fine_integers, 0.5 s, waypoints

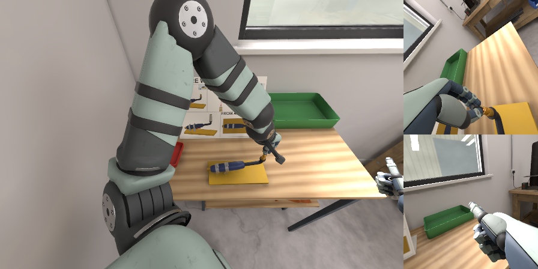R 597 -64 1070, 9 86 -51, 100 -6 7, 0, tips 55 80 67, 19 34 50, 5 31 48, -10 29 45. L 498 175 1013, 1 0 -100, -100 2 -1, 2, tips 14 -31 104, 20 -45 105, 6 -46 106, -8 -36 47. Base. Head 52 49. Camera 105 60 1487, 41 52 -75, 78 -62 0
59713,-6379,106969,-16376,-15986,-10048,0,5471,8003,6737,1921,3379,4965,453,3067,4810,-967,2863,4491,49757,17523,101346,-21995,22408,-125,218,1365,-3075,10353,1968,-4491,10500,605,-4616,10647,-820,-3570,4726,0,0,0,8998,8490

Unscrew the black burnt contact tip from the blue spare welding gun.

59644,-6416,107028,-16389,-16008,-10044,0,5409,8033,6746,1965,3740,4721,440,3550,4500,-988,3099,4150,49634,17453,101402,-30131,8826,-145,0,1403,-3940,10049,1867,-4048,10353,495,-3737,10209,-815,-3508,4776,-4,-2,2,8992,8489
